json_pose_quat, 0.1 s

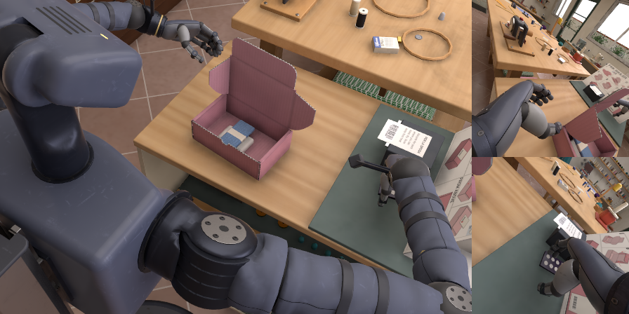R 567 -375 861, 2 1 -100, 98 17 2, 65, tips 15 7 124, 23 86 125, 7 87 126, -10 40 65, -22 39 60. L 669 176 943, -25 -88 -40, -97 24 8, 52, tips 15 -14 124, 21 -80 126, 4 -81 126, -12 -81 122, -27 -83 109. Base. Camera -187 -395 1800, 54 30 -78, 52 -86 3
{"right": {"position": [0.567, -0.375, 0.861], "rotation": [0.006, 0.643, 0.766, 0.009], "gripper": 0.065, "thumb": [0.015, 0.007, 0.124], "index": [0.023, 0.086, 0.125], "middle": [0.007, 0.087, 0.126], "ring": [-0.010, 0.040, 0.065], "little": [-0.022, 0.039, 0.060]}, "left": {"position": [0.669, 0.176, 0.943], "rotation": [0.452, 0.532, -0.644, 0.312], "gripper": 0.052, "thumb": [0.015, -0.014, 0.124], "index": [0.021, -0.080, 0.126], "middle": [0.004, -0.081, 0.126], "ring": [-0.012, -0.081, 0.122], "little": [-0.027, -0.083, 0.109]}, "base": [0.000, 0.000, 0.000]}

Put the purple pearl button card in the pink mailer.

{"right": {"position": [0.567, -0.391, 0.850], "rotation": [0.004, 0.643, 0.766, 0.003], "gripper": 0.064, "index": [0.023, 0.086, 0.126], "ring": [-0.010, 0.040, 0.066], "little": [-0.021, 0.039, 0.060]}, "left": {"position": [0.669, 0.176, 0.942], "index": [0.021, -0.079, 0.126]}}
